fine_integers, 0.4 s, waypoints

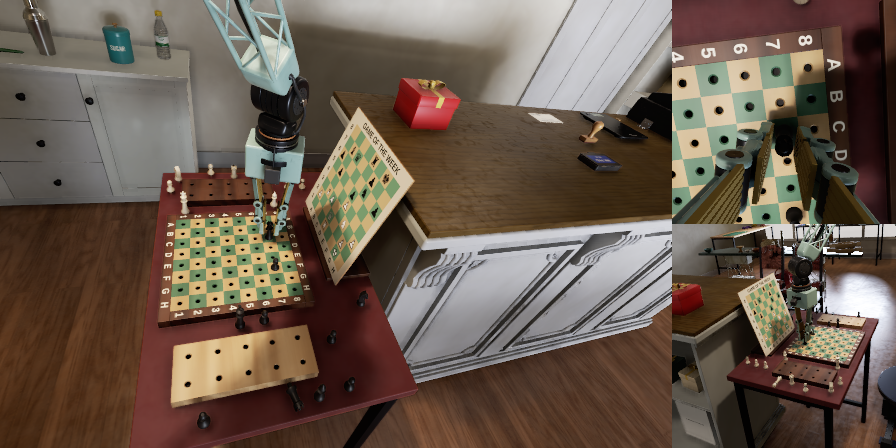R 640 -514 70, 0 0 -100, -24 -97 0, 24. Base. Camera 3 -395 662, 69 -32 -65, -27 -94 19
63995,-51430,7001,-31168,3867,-11,2384,0,0,0

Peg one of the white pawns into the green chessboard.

64169,-51506,10743,-31164,3884,-21,2376,0,3,0
